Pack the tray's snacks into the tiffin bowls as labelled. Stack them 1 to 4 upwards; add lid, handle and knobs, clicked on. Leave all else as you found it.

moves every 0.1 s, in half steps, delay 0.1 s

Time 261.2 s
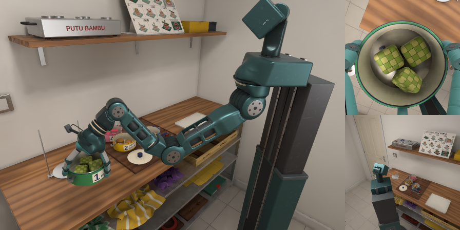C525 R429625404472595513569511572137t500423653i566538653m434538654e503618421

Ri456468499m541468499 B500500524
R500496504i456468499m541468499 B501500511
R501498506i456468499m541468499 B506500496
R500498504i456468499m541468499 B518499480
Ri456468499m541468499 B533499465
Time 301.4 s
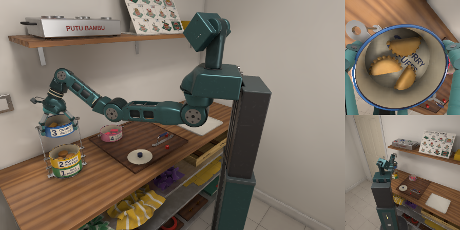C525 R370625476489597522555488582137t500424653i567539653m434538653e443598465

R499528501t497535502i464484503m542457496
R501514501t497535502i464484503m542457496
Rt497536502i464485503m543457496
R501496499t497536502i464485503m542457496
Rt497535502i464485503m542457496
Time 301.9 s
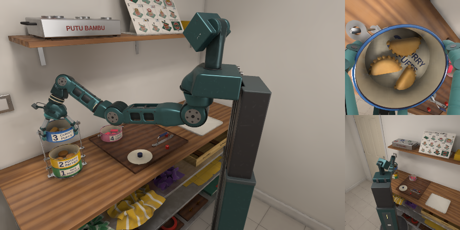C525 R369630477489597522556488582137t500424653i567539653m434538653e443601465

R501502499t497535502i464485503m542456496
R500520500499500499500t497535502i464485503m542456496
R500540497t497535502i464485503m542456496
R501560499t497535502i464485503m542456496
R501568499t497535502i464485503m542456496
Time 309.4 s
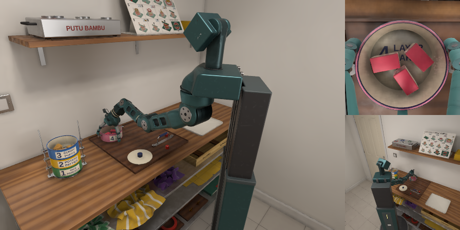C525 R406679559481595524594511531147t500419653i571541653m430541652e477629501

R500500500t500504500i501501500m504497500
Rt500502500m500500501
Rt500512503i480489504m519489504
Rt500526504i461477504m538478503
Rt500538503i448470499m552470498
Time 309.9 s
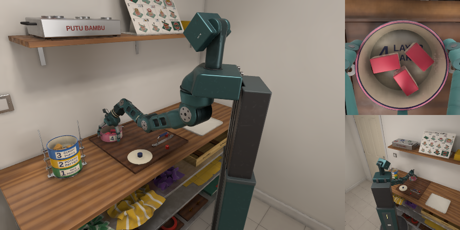C525 R406679559481595524594511531139t500423653i568539653m433539653e477629501

Ri452472499
hold
R500502500
Rm550470497
hold
R500496500
R500474500m550470497
R499446501m549470497
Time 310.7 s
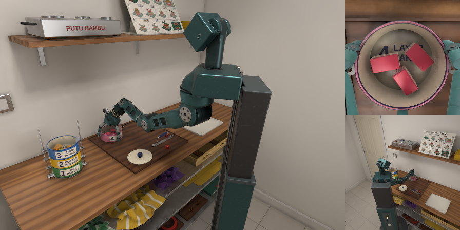C525 R407678559482595524594511531137t500423653i567538653m434538653e477629501

R499414501m547470497
R497396494500502500500m547470497
R482396479500506500500m547470497
R463410460500510500500m547470497
R448430445500512500500m547470497
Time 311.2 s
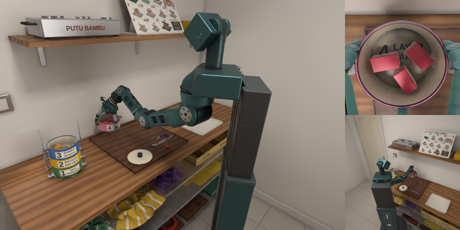C525 R402653555482595525596511527137t500423653i566538653m435538654e472624501

R438444432500514500500m546469497
R437454425501514501500m546469497
R437458422501514501500t499537502i454472499m546469497
R437460422500512500500t499537502i454472499m546469497
R437460419500510500500t499537502i454472499m546468497
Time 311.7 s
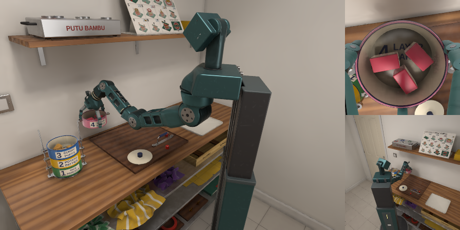C525 R385641535485595527598511515137t500423653i566538653m435538654e460619489

R439462419500510500500t499537502i454472499m545468497
R442462419501510501500t499537502i454472499m545468497
R445460416501508501500t499537502i454472499m545468497
R449462412500506500500t499537502i454472499m545468497
R455460409t499537503i454472499m545467497
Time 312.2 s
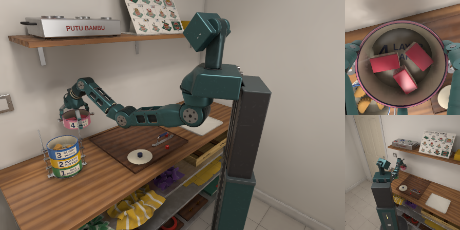C525 R370632513488595528599511507137t500423653i566538653m435538654e449609476

R462462408t499537503i454471499m545467497
R476462405500498500500t499537503i454472500m545467497
R490466400500494500500t499538503i454472500m544467497
R510472400501490501500t499538503i455472500m544467497
R527480408500488500500t499538503i455472500m544467497
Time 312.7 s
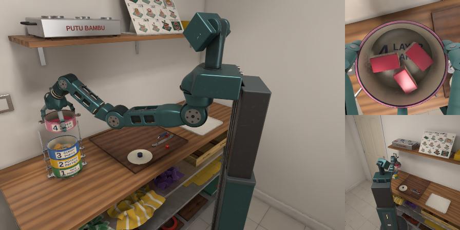C525 R365623487486595528599511510137t500423653i566538653m435538654e444607462

R531486429500490500500t499538503i455472500m544466497
R527492453500494500500t499538503i455472500m544466497
R517498477t499538503i455472500m544466497
R506498494499498499500t499538503i456472500m544466497
Rt499538503i456472500m544466497
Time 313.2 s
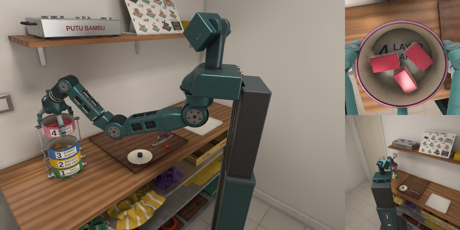C525 R370622476485595527598511516137t500423653i566538653m435538654e445613456

Rt499538503i456472500m544466497
R500500500t499538503i456472500m544466497
R500508500497500497500t499538503i456472500m544466497
R501518501494498494500t499538503i456472500m544466497
R500526503t499538503i457472500m543465497
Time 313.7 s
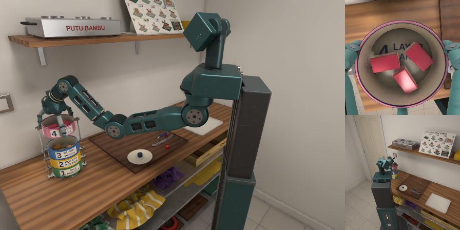C525 R370623476486596526598510516137t500423653i566538653m435538654e445613456

R501530501t499538503i457472500m543465497
R501520499t499538502i457472500m543465496
R501504499t499538502i457472500m543465496
Rt499538503i457472501m543465497
Rt499538503i458472501m543465497
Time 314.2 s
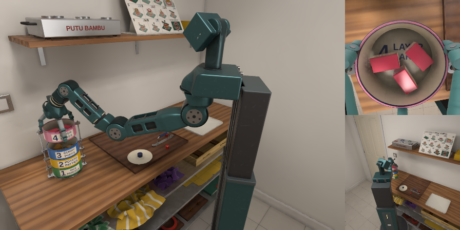C525 R370628476487596524598509516137t500423653i567538653m435538654e446615457

Rt499538503i458472501m543465497
Rt499538503i458472501m543465497
R501514499t499538503i458472501m543465497
R501538499t499538503i458472501m542465497
R501552499500500497500t499538503i458472501m542464497
R501548499t499536503i461473501m543467497
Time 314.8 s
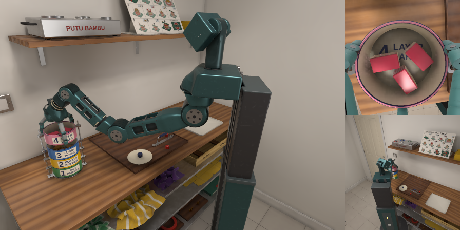C525 R370635476488596524598508516137t500423653i567538653m435538654e447619457

R500532500t499517503i481487504m520484503
R501514499t500499500i500500501m499500500
Ri501500500
Rt500499500i501500500m499501500
Rt500499501i500500501m499501501
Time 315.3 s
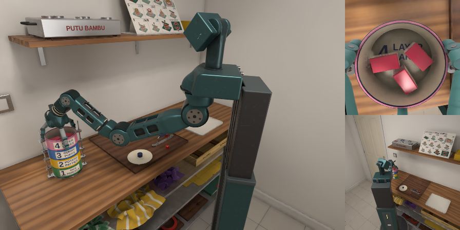C525 R370639476488596524598508516142t500420652i569540653m432539653e448622457

Rt500498501i501500501m498501501
Rt500497501m498501501
Ri500500501
Rt500499500
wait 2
R500472500t500501500
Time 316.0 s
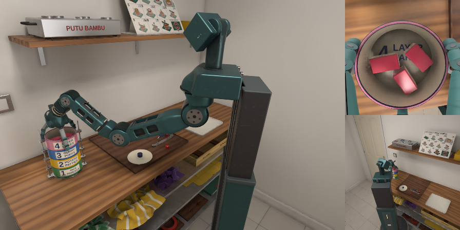C525 R370640476488596524598508516148t500416653i571541654m430541654e448622456

R500442500
R500412500
R500398500i501501499m498501499
R500392500500498500500
R501404499499496499500t500502500i500500499m500500499
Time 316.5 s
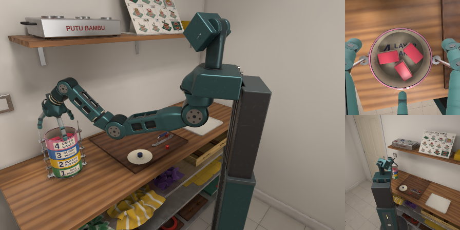C525 R370620476488596524598508517148t500417653i571541654m429541654e443607457

R501438496499494499500t500504501i496498501m504498501
R500470492499494499500t500513503i483490504m517490504
R500496486499494499500t500503499i498499499m502499499
R501508482499492499500t500501498i501500498m499500498
R503518475499490496500t500498498i504502497m496502497
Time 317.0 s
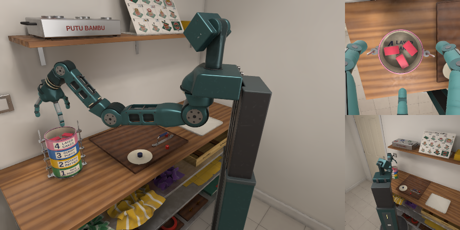C525 R370609474488597523598507521128t500426655i561535656m439535656e442599457

R503520469499488496500t500502499i500500498m500500498
R503526466499486496500t500504500i497499499m503499499
R506532463497486497500t500505501i495497501m505497501
R506540458497482494500t500517502i480489503m520489503
R506546452497478494500t500503500i498499500m502499500
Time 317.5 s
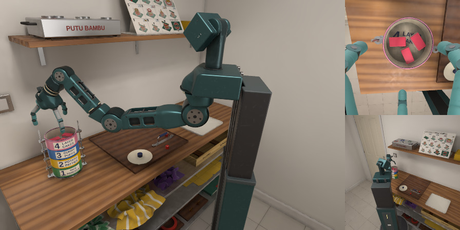C525 R371616465489597520594504533127t500428653i562536653m438536653e443606453

R504546456497478494500t500508501i487493501m513493501
R504540467496482496500t500492499i508504498m492504498
R503524480497488497500t500496498
Rt500495498
hold
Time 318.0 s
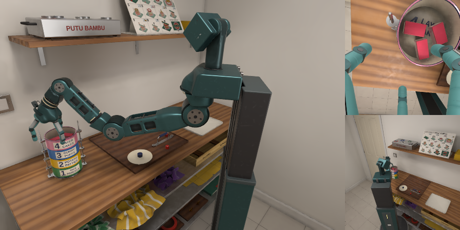C525 R372625456490598516588501548120t500431653i558534653m442534653e444612451

hold
R500498500
R500490500e500490500
R500476500e500476500
R501462501e500464500
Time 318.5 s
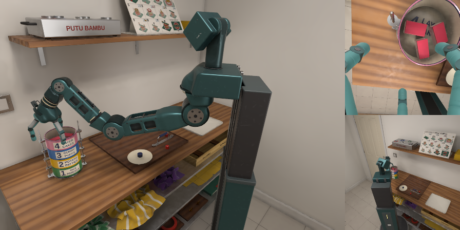C525 R372623456490598516588501548123t500430652i561535653m439535653e444609451

R501454501e500456500
R500446500e497450500
R500454500e497456500
R500464500e500464500
R500464500e500464500
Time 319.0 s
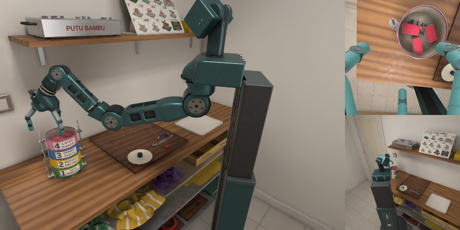C525 R372611456490598516588501548123t500430652i561535653m439535653e443597451

R500466500e501466499
R500464500e501464499
R500460500e500460500
R500460500e500462500
R500464500e500464500
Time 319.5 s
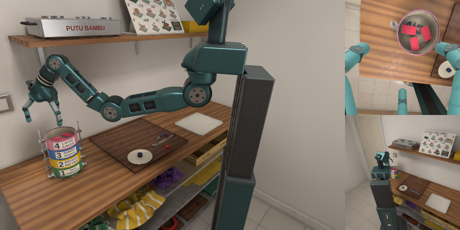C525 R372600456490598516588501548123t500430652i561535653m439535653e443587451

R500464500e500464500
R500464500e500464500
R500464500e500464500
R500466500e501466499
R500464500e500464500
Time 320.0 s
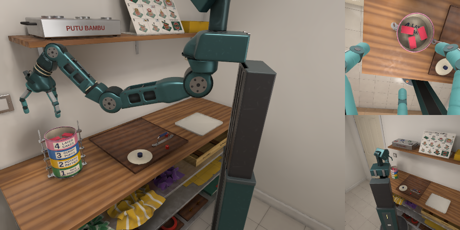C525 R372591456490598516588501548123t500430652i561535653m439535653e443577451

R500466500e500466500
R500466500e500466500
R500472500e503470500
R500482500e504480499
hold
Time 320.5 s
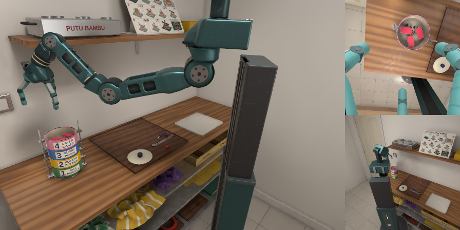C525 R372583456490598516588501548123t500430652i561535653m439535653e444569451

hold
hold
hold
hold
R511508506t500501501i499499500m501499500
R523518511t500504501
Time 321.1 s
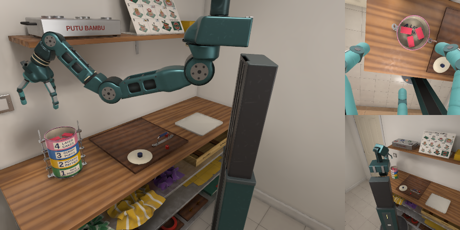C525 R372583456490598516588501548123t500430652i561535653m439535653e444570451

R534530520497500500500t500507501i496498501m504498501
R540536526496502499500t500515500i484491501m516491501
R544540527496502499500t500502500i497498500m503498500
R542540526496500499500t500499499i498499499m502499499
R542540526496500499500t500496500i502501499m498501499
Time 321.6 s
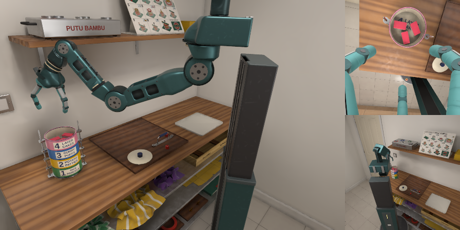C525 R381591461490599514588502547101t500441653i551529654m449529654e449581455

R542540523496500499500t500500499i498499499m502499499
R542540523t500504500
R541540524497500497500t500508500i492495500m508495500
R542540526497500497500t500519499i478487498m522487498
R541538524496500499500t500503500i497498500m503498500
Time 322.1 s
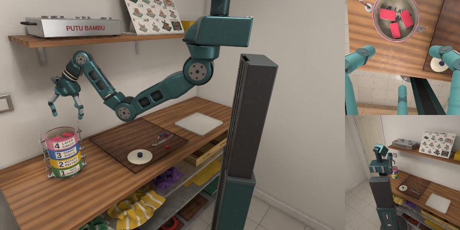C525 R394603468491599510588503547096t500443653i548528652m452528652e459596461

R541538524496502499500t500499500i501501500m499501500
R541538524t500498500i505503500m495503500
R542538523496500499500t500503500i501501500m499501500
R541538524t500502500i497498500m503498500
R541538524496500499500i499500500m501500500
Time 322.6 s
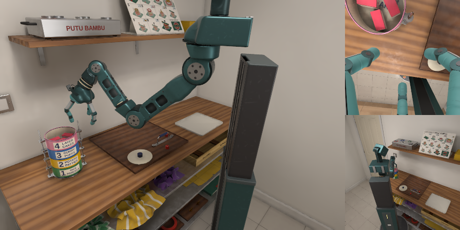C525 R405614474492599506588504547085t500449652i544525652m456525652e469606464

R540538523t500507499i490494499m510494499
R540538523497500497500t500502500i498499500m502499500
R540538523496502499500t500505500i496498500m504498500
R540538523t500505501i499499501m501499501
R541538524497500500500t500508499i490494498m510494498
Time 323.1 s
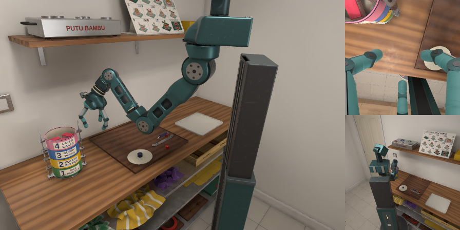C525 R416624480493600503589505546074t500453652i539522652m461522652e480613466

R540538523496500499500t500518496i477487493m523487493
R540538523t500503500i498499500m502499500
R538536521497500497500t500501500i500500501m500500501
R540536523497500497500t500505500i496498501m504498501
R540536523496500499500t500500501i501501501m499501501
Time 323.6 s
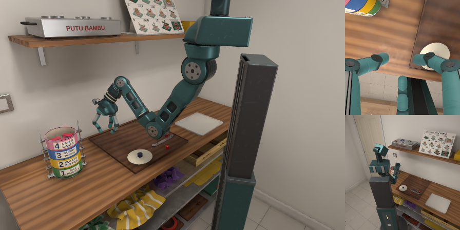C525 R427634487494600500589505546053t500463652i529517651m471517651e491619467

R538536521t500508499i491495498m509495498
R538536521497500500500t500499501i503502501m497502501
R540538523497500500500t500503499i496498499m504498499
R540538523496502499500t500512496i485491494m515491494
R541538524t500503501i499500502m501500502
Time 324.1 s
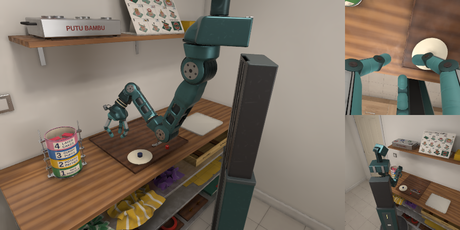C525 R436643492494600497589507546043t500468652i525514651m475514651e499622466

R552548530496500499500t500501502
R564560536494500497500t500501501i500500501m500500501
R569566538494500497500t500499501i504502501m496502501
R569564538494500497500
R556552531496500499500
